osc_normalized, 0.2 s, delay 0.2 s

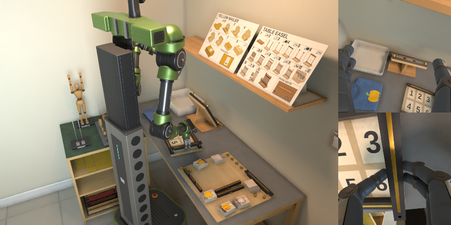R 303 -88 63, 9 3 -100, -41 -91 -7, 20, tips 0 -18 144, 12 19 146, -12 19 146. L 474 324 580, 82 -18 -55, -14 -98 11, 126, tips 0 75 145, 12 -74 147, -12 -74 147. Base. Camera -790 -1274 1268, 54 67 -50, 77 -64 -3

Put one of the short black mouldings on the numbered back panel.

[0.000, -0.002, -0.033, 0.000, 0.000, 0.000, 0.93, 0.000, 0.000, 0.000, 0.000, 0.000, 0.000, 0.000, 0.000, 0.000, 0.000, 0.000, 0.000, 0.000, 0.000, 0.000, -1.00, 0.000, 0.000, 0.000, 0.000, 0.000, 0.000, 0.000, 0.000, 0.000, 0.000, 0.000, 0.000]
